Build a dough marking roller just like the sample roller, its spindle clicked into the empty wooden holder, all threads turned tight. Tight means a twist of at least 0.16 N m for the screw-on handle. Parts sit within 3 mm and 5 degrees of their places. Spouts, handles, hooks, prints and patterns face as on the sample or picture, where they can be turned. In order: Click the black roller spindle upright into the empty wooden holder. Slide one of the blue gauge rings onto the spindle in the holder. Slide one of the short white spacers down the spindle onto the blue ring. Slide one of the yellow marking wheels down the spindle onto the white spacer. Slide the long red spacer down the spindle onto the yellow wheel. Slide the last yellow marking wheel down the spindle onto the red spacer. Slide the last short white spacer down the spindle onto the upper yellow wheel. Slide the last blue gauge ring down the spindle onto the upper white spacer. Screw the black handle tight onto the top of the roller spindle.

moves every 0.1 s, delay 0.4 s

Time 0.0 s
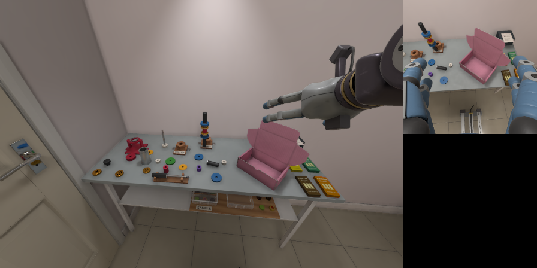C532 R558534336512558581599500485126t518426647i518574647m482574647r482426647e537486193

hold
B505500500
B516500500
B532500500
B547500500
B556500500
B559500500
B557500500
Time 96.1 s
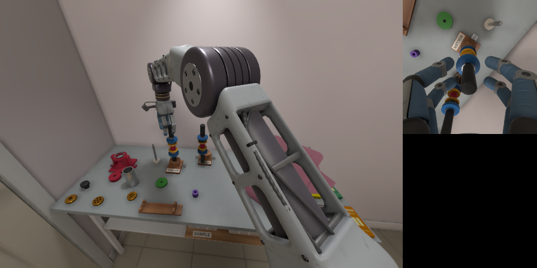C532 R456581401499600501437499578046t519469647i518531647m482531646r482469647e503513318

R506500498500455500500
R505500499500461500500
R504500499500472500500
R502500499500482500500
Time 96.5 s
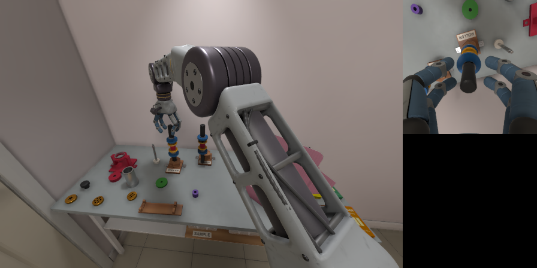C532 R458580399500600500401500517046t519469647i518531647m482531646r482469647e504511317

R502500499500491500500
hold
hold
hold
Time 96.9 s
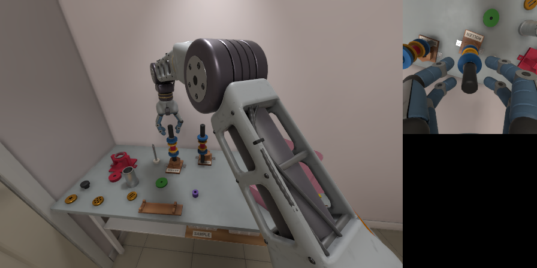C532 R460580399500600500405500469046t519469647i518531647m482531646r482469647e505509316

R500501500499502500500t500504500i500496500m500497500r500504500
R500501500499503501500t500508500i500493500m500493500r500507500
Rt500511500i500490500m500490500r500510500
R500500500500502500500t500511500i500488500m500489500r500511500
Rt500506500i500489500m500489500r500511500
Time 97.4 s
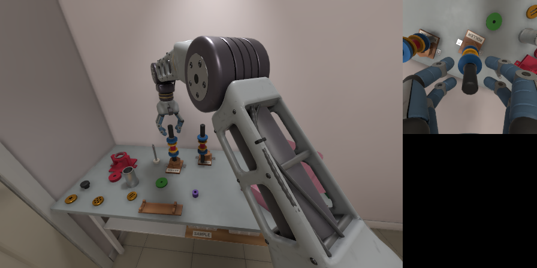C532 R460580399500600500407500464046t519469647i518531647m482531646r482469647e505509316

R500501500500502500500t500506500i500494500m500495500r500505500
R500500500500502500500t500501499i500499499m500499499r500501499
R499500500500503500500t500509496i500489495m500487495r500513494
R498501500500508500500t500519491i500474487m500472487r500528486
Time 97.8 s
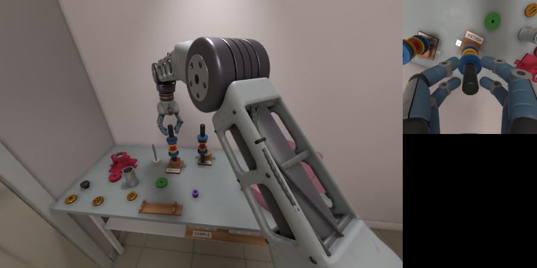C532 R460581399500600499406500467023t519481647i518520647m482521646r482479647e505509316

R498500499500516500500t500528485i500462476m500459476r500541475
R495500499500532500500t500524485i500466476m500456470r500545470
R493500500500547500500t500516490i500477485m500462478r500538478
R492500501501554499500t500510494i500486492m500470485r500530485
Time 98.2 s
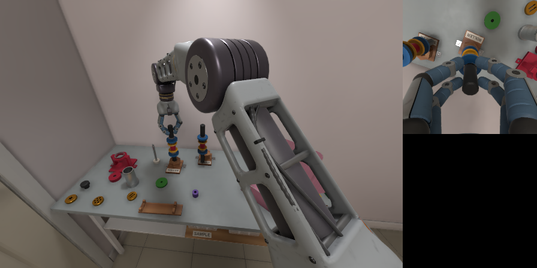C532 R460581399500600499404500471009t519488645i518512644m482518646r482482646e505509316

R492499503501556499500t500503498i500495497m500479491r500522491
R492500504500556500500t500496501i500504501m500489496r500512496
R493500506500556500500t500490502i500512504m500498499r500504499
R494500507500556500500
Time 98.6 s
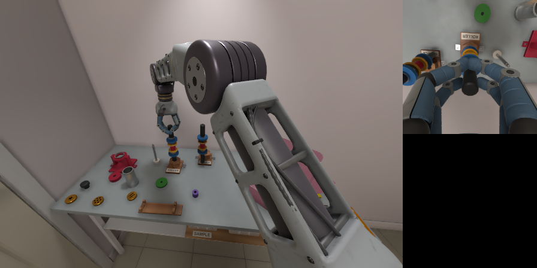C532 R458581399499600500402499521000t519494642i518504641m482517645r482483646e504510317

R495500508501556500500t500499500i500501501m500490497r500513496
R497500508501556500500t500516493i500478489m500472487r500531485
R498500509500556500500t500529484i500462474m500458473r500546471
R500500509500556500500t500525484i500466475m500457470r500547468
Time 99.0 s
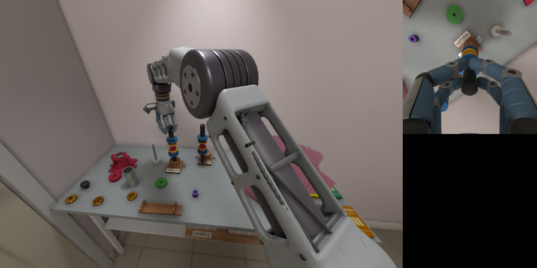C532 R455581401500600500447500585007t519487644i518510643m482517646r482481647e502514319

R501500509501556500500t500519489i500475482m500460474r500544472
R503500508501556500500t500512493i500483490m500468482r500537480
R504500508501556500500t500505497i500492496m500476489r500529487
R505500507501556500500t500499500i500501500m500485494r500520492
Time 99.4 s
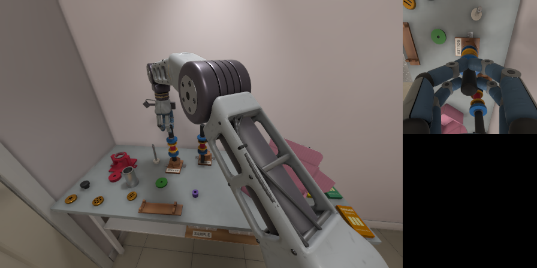C532 R455581404500600500523500597000t519493641i518503640m482515645r482481646e501518322

R506500506501556499500t500492503i500510504m500494498r500510497
R507500504501556499500t500490503i500514505m500498499r500505498
R507500503501557500500t500492503i500511504m500497499
R508500500501557500500t500509497i500489495m500478491r500522491
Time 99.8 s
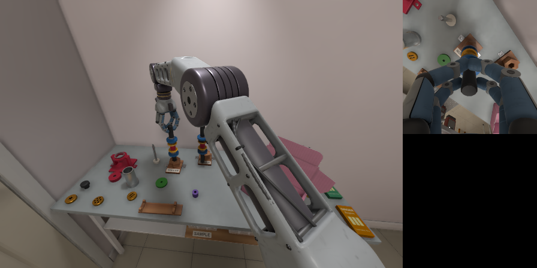C532 R457581406500600500586500551000t519493641i518504640m482516646r482482646e502520323

R508501498500554500500t500524488i500468481m500461479r500537479
R506500497500545500500t500530482i500460472m500453469r500544470
R504500498500533500500t500520486i500472479
R502500499500518500500t499514491i500480487m500460477r500537478
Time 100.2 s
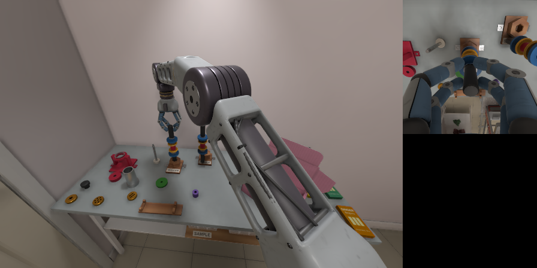C532 R460581407500600500597500474016t519483645i518515645m482520646r482483646e503518323

R501500500500507500500t499508495i500488493m500468484r500529485
Rt500501499i500497499m500476490r500521491
R500500500t500495502i500506503m500486495r500511496
Rt500489504i500515506m500495499r500502500
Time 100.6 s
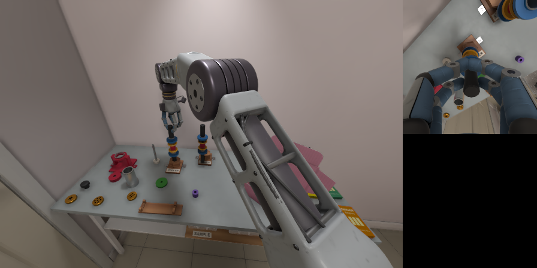C532 R462581406500600500567500426000t519494641i518503639m482519646r482485645e505516322

hold
Rt500501500i500501500m500485495r500513495
R500500501500499500500t500502499i500497499m500488496r500509496
R500500501500497500500t500497501i500503501m500496499r500501499
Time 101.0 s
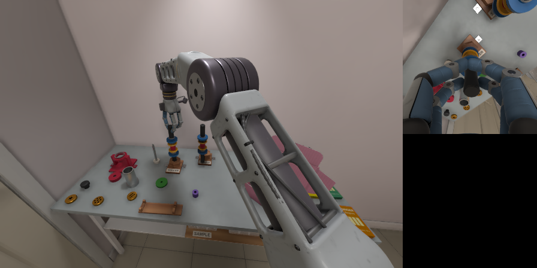C532 R462581406500600500565500424000t519490642i518506641m482520646r482484646e505516322

R499500501500490500500t500489503i500512503m500502500r500494501
R498500502500481500500t500489503i500513503m500503500r500493501
R495500503500466500500t500494501m500504500r500493501
R493500504500451500500i500503501r500496500
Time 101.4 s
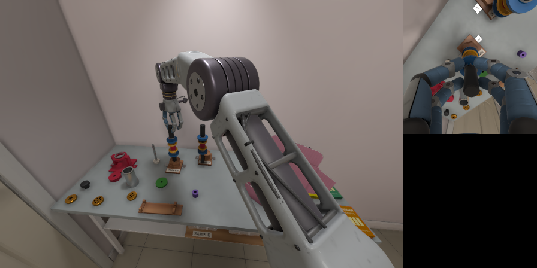C532 R462581406500600500566500425009t518486643i518512643m482520646r482484646e505516322

R491500503500443500500m500501500r500499500
R491500501500441500500
R491500498500441501500
R492500497500441501500t500501501i500499500
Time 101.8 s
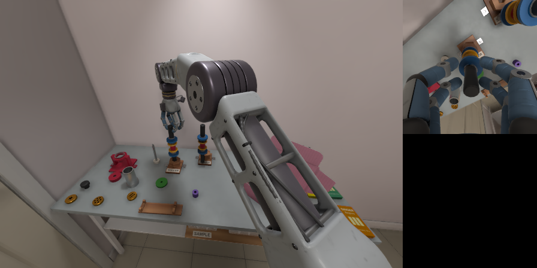C532 R461581407500600500588500453033t518475646i518524646m482523647r482477647e503518323

R492500496500441501500
R493500494500441500500t500501500
R495500493500441500500
R497500492500440500500
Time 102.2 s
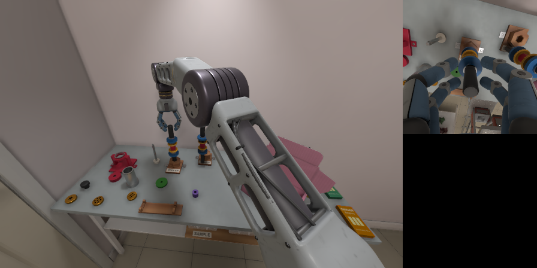C532 R457581407500600500594500533033t518475646i518524647m482524647r482476647e502520323

R498500492499440500500
R500499491499441501500
R502500491500441501500
R504500491500441501500
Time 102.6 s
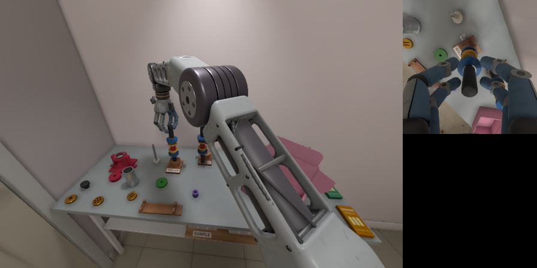C532 R455581404500600501538499593031t518477646i518524647m482524647r482477647e501518321

R505500493500441500500
R507501494500441500500
R508499496500441500500
R509500497499441500500
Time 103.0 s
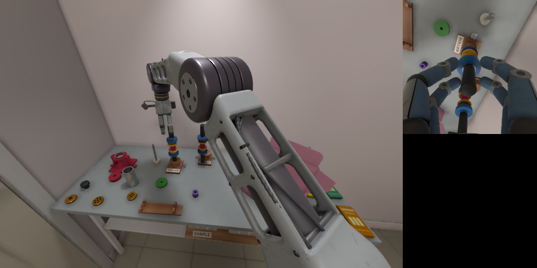C532 R455581401499600501456499590031t518477646i518523647m482524647r482477647e502513318

R509500499499440500500
R509499501500440500500
R508500503500441500500
R508501505500441500500
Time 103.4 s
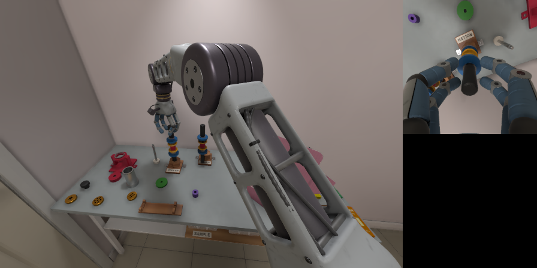C532 R458581399500600500404500527031t518477646i518523647m482524647r482477647e504510317

R506501506500441501500
R505500507500441501500
R503500508500441500500
R502500509500442500500
